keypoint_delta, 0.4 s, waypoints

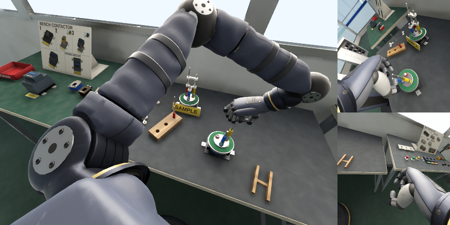R 495 365 -183, -17 97 20, 76 0 65, 11, tips 17 28 106, 18 66 108, 6 43 74, -10 40 66, -21 39 59. L 247 406 338, 0 100 0, 90 0 -44, 11, tips 18 -28 107, 17 -66 108, 6 -44 74, -10 -40 66, -21 -39 59. Base. Head 50 47. Camera 606, 0 73 68, 100 0 0

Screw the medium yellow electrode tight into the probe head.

R500500500503500503496500497t500500500i500500500m500500500r500500499l500500500 L500500500491500504508500496t500495500i502510500m500500500r500500500l501500500 B500500500
